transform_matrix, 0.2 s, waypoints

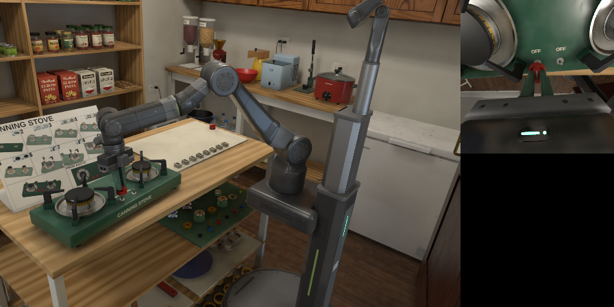R 376 574 120, -13 -2 -99, 11 -99 0, 11. Base. Camera -522 1167 732, 55 -72 -42, -78 -63 7
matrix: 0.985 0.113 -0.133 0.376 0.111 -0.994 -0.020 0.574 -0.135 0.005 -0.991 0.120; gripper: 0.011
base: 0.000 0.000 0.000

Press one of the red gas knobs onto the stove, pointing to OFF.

matrix: 0.985 0.112 -0.135 0.377 0.111 -0.994 -0.015 0.574 -0.136 0.000 -0.991 0.119; gripper: 0.000
